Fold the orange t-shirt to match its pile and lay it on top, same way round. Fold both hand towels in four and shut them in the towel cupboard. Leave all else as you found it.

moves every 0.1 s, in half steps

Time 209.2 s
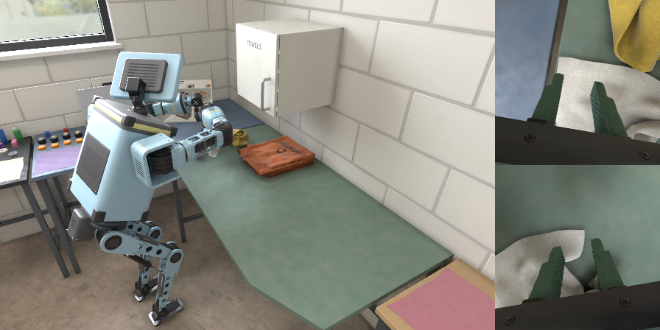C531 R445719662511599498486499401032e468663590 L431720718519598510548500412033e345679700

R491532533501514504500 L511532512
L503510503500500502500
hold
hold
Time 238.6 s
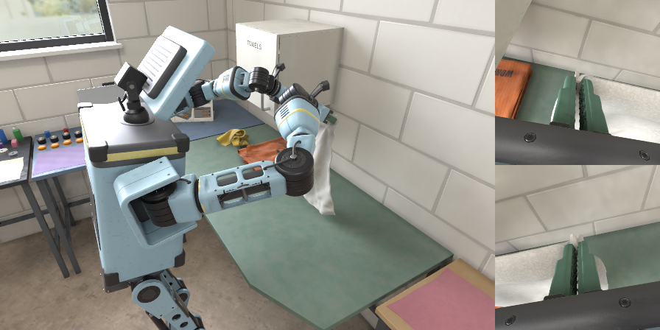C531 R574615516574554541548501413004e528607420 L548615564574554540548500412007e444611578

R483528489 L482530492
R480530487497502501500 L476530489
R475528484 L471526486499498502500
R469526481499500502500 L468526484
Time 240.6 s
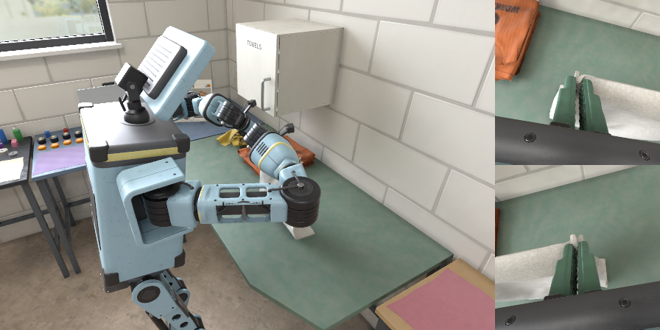C531 R541647498566565537548500412004e530620405 L515648546566566537549500413006e435626587

R467534482496500507500 L468532484497500505500
R467534482496500507500 L467534482497500505500e495510502
R470532484495500504500 L468532483497500505500
R482518488 L481518489
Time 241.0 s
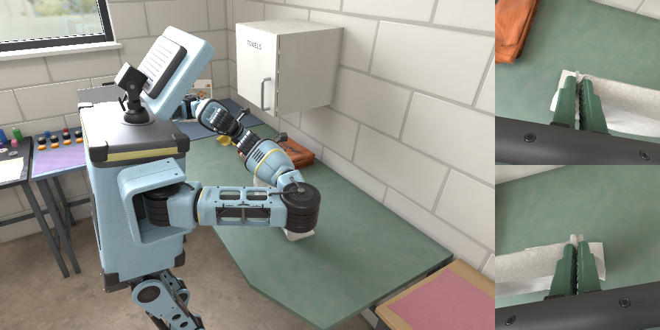C531 R534654495563569535549500413004e529623404 L508655542564569535548500412006e433629588

R493508496499502502500
R500500500
hold
hold
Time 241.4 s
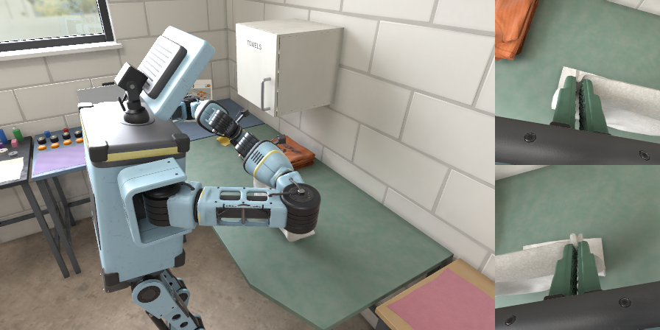C531 R534655494563570535548500412004e529623404 L508656541563569535548500412006e433629588

hold
hold
hold
hold
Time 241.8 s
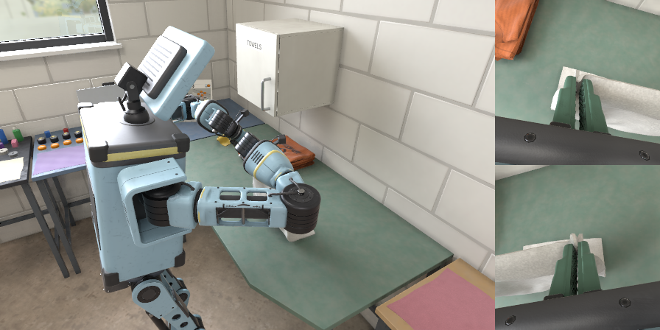C531 R534655494563570535548500412004e529623404 L508655541563569535548500412006e433629588

hold
hold
hold
hold
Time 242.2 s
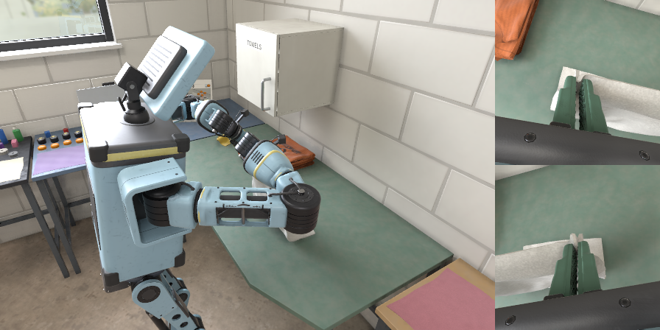C531 R534655494563570535548500412004e529623404 L508655541563569535548500412006e433629588

hold
hold
hold
hold
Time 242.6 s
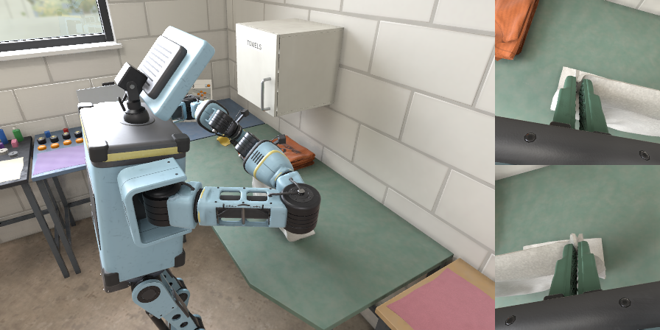C531 R534655494563570535548500412004e529623404 L508655541563569535548500412006e433629588

hold
hold
hold
hold
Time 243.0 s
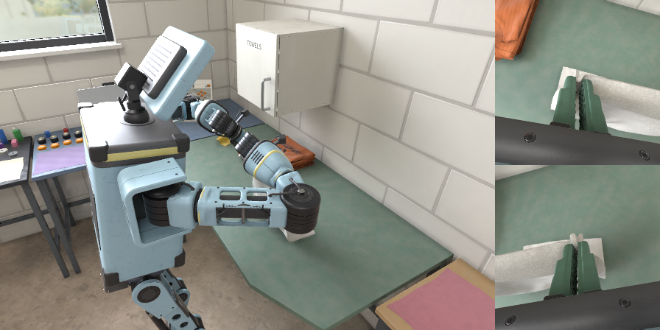C531 R534655494563570535548500412004e529623404 L508655541563569535548500412006e433629588

hold
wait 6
R487514491498500504500 L486516492499498506500
R473528483496500507500e499504497 L472530485497498510500
R468534480494500506500 L467534482495500509500
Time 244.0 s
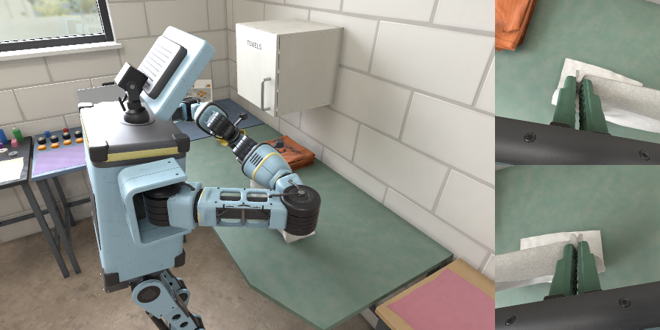C531 R530659492560572534548500412004e529624403 L504660539560572534549500413006e434631587

R467532482494500506500 L466532483496500507500
R467534482495502509500 L464534482495500509500
R468534480495502509500 L467534482495500509500e500500500
R469536481495500509500 L468536483495500509500e500488500
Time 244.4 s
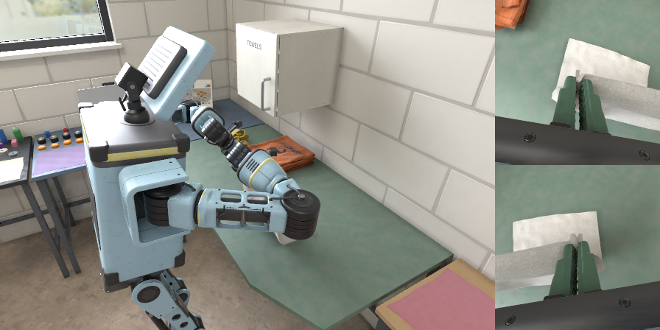C531 R523666488557576531548500412004e529627403 L497666536556577531549500413006e433633587

R469538481494500511500 L468536483494500511500e500498500
R470540484493500512500 L470538484493500512500e499512497
R474542486493500512500 L474542486495500513500
R496538498495502509500 L496538500497500510500
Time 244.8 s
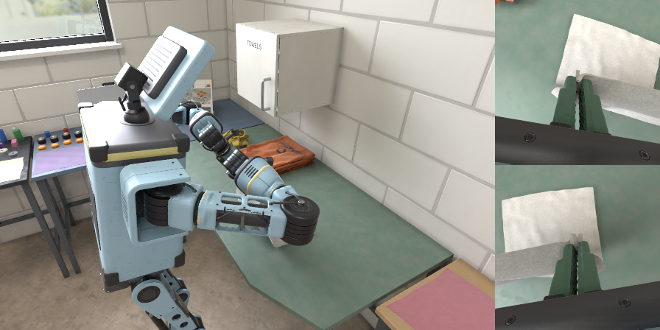C531 R517675485550582528549500413004e529631403 L491675532550582528548500413006e433635587

R520540509494502506500 L517540511496500507500
R531540515494500506500 L529540518496500507500
R532538516497500505500 L531540519496500507500
R532540516497500505500 L533538518497500505500
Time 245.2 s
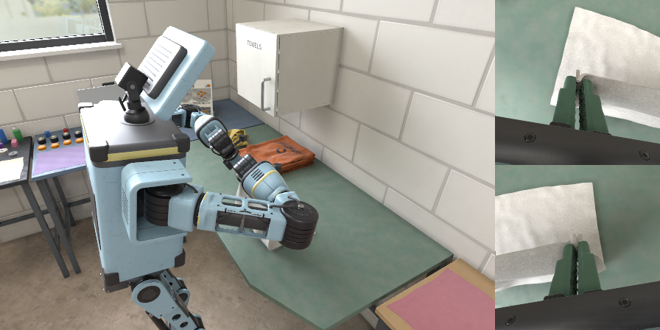C531 R523685488546585525548500412004e528635403 L497684535545586525548501413007e432639587

R534540517498500504500e499508506 L535538519498500504500
R537538520498500504500 L536540522498500504500
R537536520498500504500 L536540522498500504500
R536538518497500505500 L536538522498500504500
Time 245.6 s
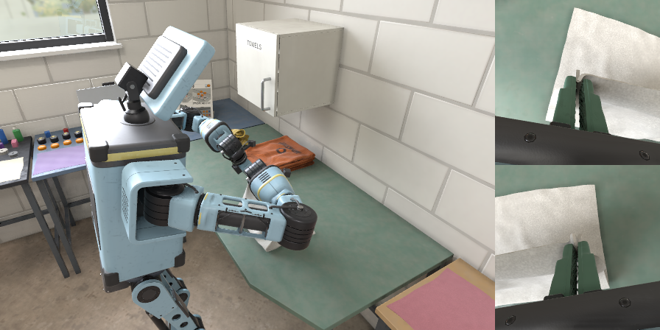C531 R530692492543587524548500412004e528638405 L504692539542588524548500412007e432642586

R538538519497500505500 L536538522498500504500
R538538519498500504500 L536538522498500504500
R538538519496500503500 L536538522498500504500
R538538519496500503500 L536538522498500504500
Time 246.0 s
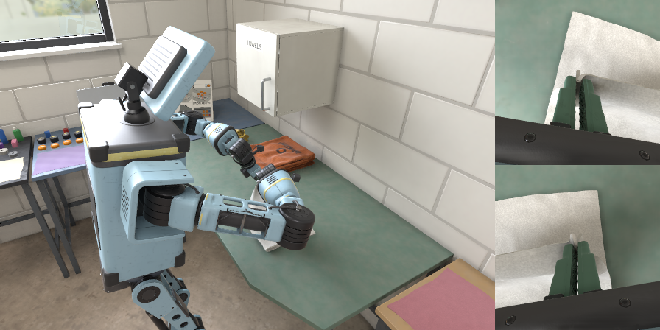C531 R539701496539589521548500412004e527641408 L512702544539590522548500412007e434645584

R536538518498500504500 L535536524497498505500
R534536517497500505500 L531534522497498505500e515502485
R534532517497500505500 L531532519499500506500
R532530516495500504500 L530530521500500504500
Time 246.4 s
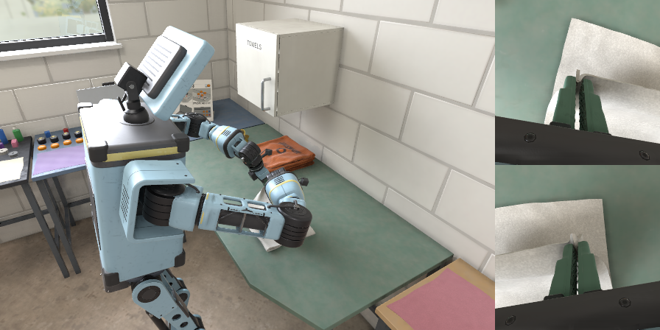C531 R546709500536591520549500413004e526644413 L519709548535592520548500413007e437647581

R531532515495502504500 L529532518497500505500
R531530515497502505500 L530530521497500505500
R532530516497500505500 L530530521497500505500
R533530514495500504500 L530530521499500506500
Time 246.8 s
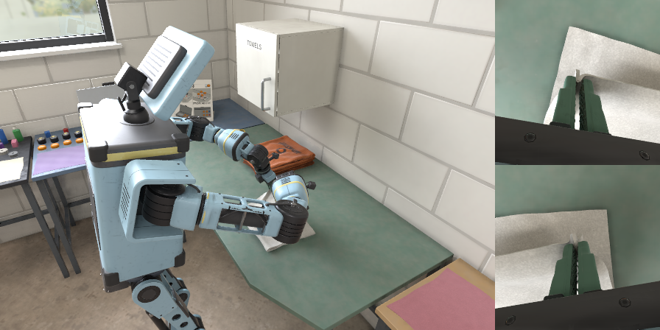C531 R552716504531593518548500412004e525647419 L526716551531594517548500412007e440649576

R530528512496500503500 L528528520500500504500
R520516509499500502500 L518518512499500502500
hold
L500498504
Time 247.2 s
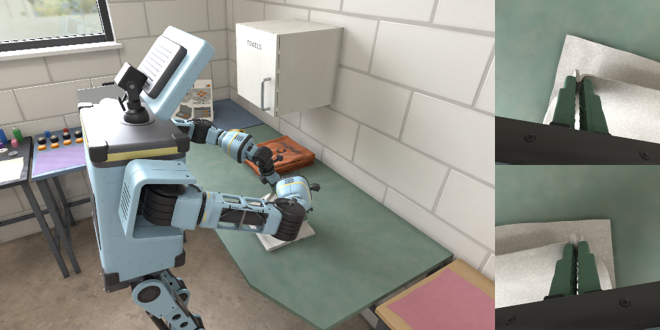C531 R555719506530594517548501413004e524648423 L529719553530594516548500412007e443651573

hold
hold
R505508498497504501500 L508506507501502503500
R508514498496506503500 L516514509500504504500
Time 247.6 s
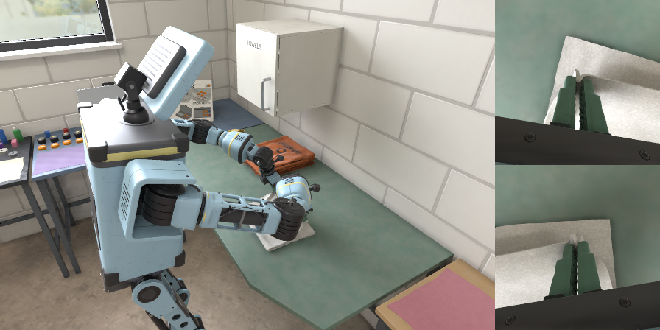C531 R556720506529594516547500412004e524649424 L530720553529595515547500412007e444651572

R511516497496508503500 L519516511500504504500
R513516498496508503500 L520514509501506503500
R511516497496508503500 L519514511501506503500
R508516498498508504500 L519516511500506504500
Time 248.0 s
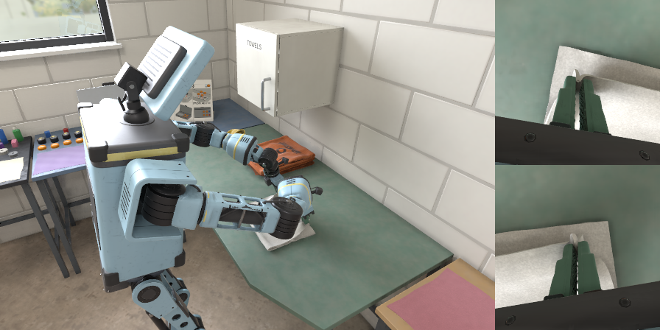C531 R557724506527595513542500409004e523650427 L534724555527595513543501410007e447652567

R511516497498508504500 L521516512498506504500
R511518497496506503500 L519516511498506504500
R512520500495504504500 L518518510500504504500
R513522501494504506500 L515522510501502507500
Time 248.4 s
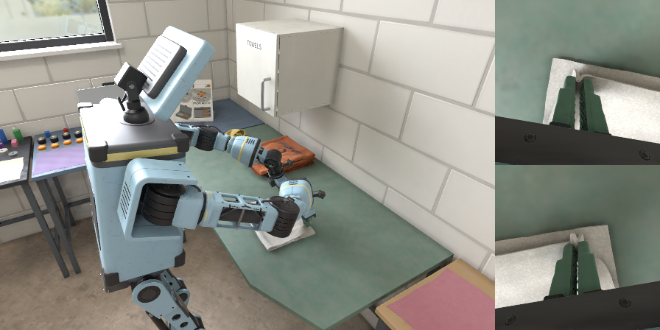C531 R559728506524597510539500408004e521652430 L538728556524597510539500408007e451653560

R513522501496502507500 L513524509498500508500
R512522500497502505500 L510522510499500506500
R508514498 L505514507
hold
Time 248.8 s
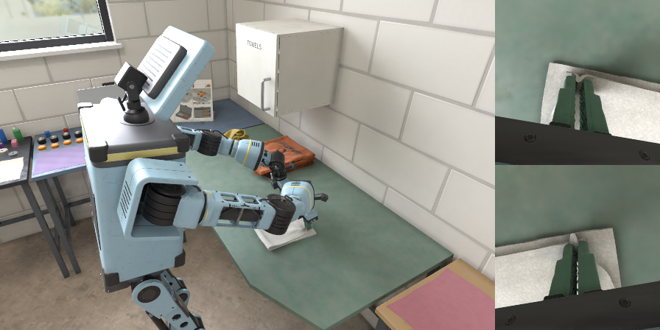C531 R561732506520598509538500408004e519654435 L540732556520598509539500408007e456654551

R504500497498500499500
hold
hold
R506502494498502499510 L498500508
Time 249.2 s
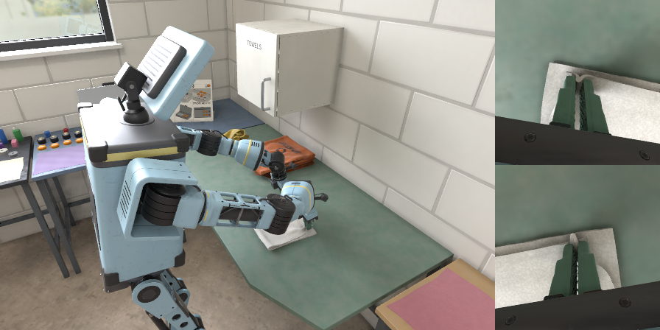C531 R561732506520598508539500408004e519654435 L540732556520597509539500408007e456654550

R505502491498502499509 L496500511502500501506
R506502489 L498500512
R505502491500500500506 L499498511500500500509
R505502491 L498498508
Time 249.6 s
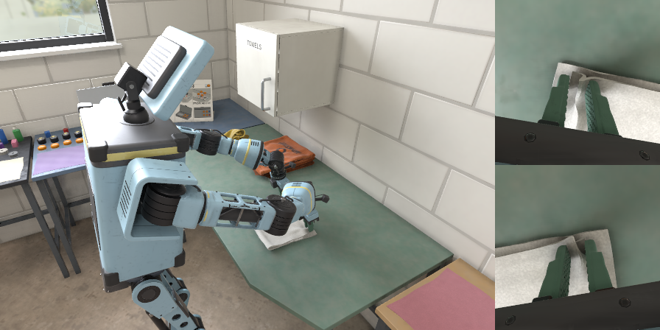C531 R562732505520598508538500407020e519654434 L539732558520598509539500408020e455654552

R504500493500500500508 L498500508502500501506
R504502493 L498500508
R506502494498500499506 L499500506500500500507
R505502491 L498500508
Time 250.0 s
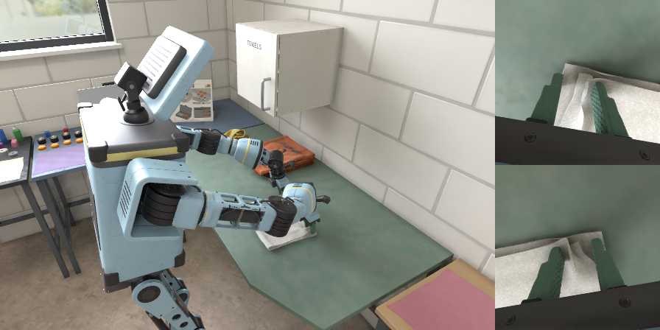C531 R563732503521598508538499407033e519654433 L539732560520598509539501408034e455654553

R503498495 L500498504
R503488495 L500488504
R505476496500500500503 L500476504
R503470499 L498470504
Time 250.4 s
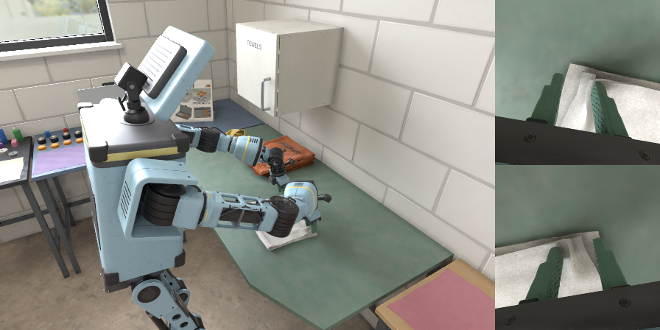C531 R563729502521598508538499407036e521653431 L539728561520598509539501408034e454653555

R500466500 L497468501500500500504
R494452494502500496500 L494454499502500496500
R489438491504500493503 L487440495502500492500
R488434489503500490500e521462457 L482434495503500490500
